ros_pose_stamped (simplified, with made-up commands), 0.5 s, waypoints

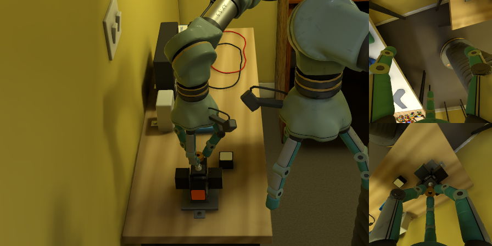R 621 -63 128, 0 0 -100, 100 7 0, 20, tips 0 -18 146, 15 8 147, -16 8 146. L 512 230 305, 0 0 -100, 0 -100 0, 142, tips 0 82 147, 71 -41 147, -71 -41 147. Camera 783 786 862, -13 -79 -60, -97 21 -7
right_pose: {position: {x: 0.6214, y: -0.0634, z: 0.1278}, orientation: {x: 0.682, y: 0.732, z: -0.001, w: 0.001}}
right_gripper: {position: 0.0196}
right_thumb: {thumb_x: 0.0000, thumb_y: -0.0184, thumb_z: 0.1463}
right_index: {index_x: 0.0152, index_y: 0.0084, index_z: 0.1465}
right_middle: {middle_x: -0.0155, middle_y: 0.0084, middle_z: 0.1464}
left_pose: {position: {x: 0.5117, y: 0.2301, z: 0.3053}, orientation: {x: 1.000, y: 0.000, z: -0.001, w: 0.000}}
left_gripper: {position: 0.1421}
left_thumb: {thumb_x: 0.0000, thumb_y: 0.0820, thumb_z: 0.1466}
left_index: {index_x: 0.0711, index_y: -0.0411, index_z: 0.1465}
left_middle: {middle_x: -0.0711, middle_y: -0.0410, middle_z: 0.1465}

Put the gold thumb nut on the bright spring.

right_pose: {position: {x: 0.6222, y: -0.0624, z: 0.1195}, orientation: {x: 0.682, y: 0.732, z: -0.001, w: 0.001}}
right_gripper: {position: 0.0048}
right_thumb: {thumb_x: 0.0000, thumb_y: -0.0129, thumb_z: 0.1439}
right_index: {index_x: 0.0088, index_y: 0.0046, index_z: 0.1439}
right_middle: {middle_x: -0.0086, middle_y: 0.0041, middle_z: 0.1430}
left_pose: {position: {x: 0.5118, y: 0.2299, z: 0.3053}, orientation: {x: 1.000, y: 0.000, z: -0.001, w: 0.000}}
